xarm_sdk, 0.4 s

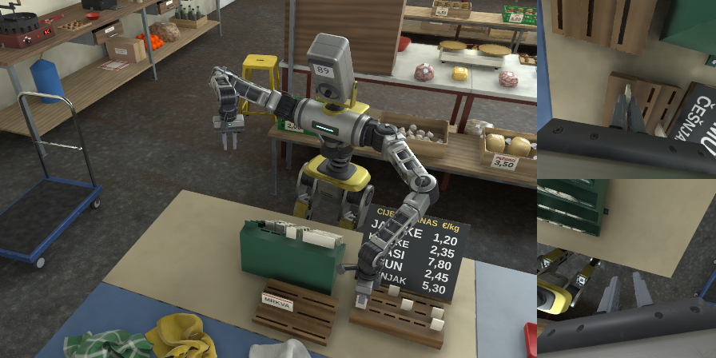R 371 -269 374, 1 0 -100, 69 -73 1, 24. L 518 389 87, 0 0 -100, -97 -25 0, 5. Base. Camera 1429 650 1235, -66 -46 -59, -57 82 0
right.set_servo_cartesian([371.1, -269.2, 373.7, 179.6, -0.2, 43.4])
right.set_gripper_position(185)
left.set_servo_cartesian([518.0, 389.3, 87.5, -179.9, 0.0, -75.8])
left.set_gripper_position(38)
base.move(0.0, 0.0, 0.0)

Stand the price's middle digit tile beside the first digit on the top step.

right.set_servo_cartesian([371.1, -269.2, 374.0, 179.6, -0.2, 43.4])
left.set_servo_cartesian([518.7, 370.6, 175.8, -179.8, 0.0, -75.8])
left.set_gripper_position(0)
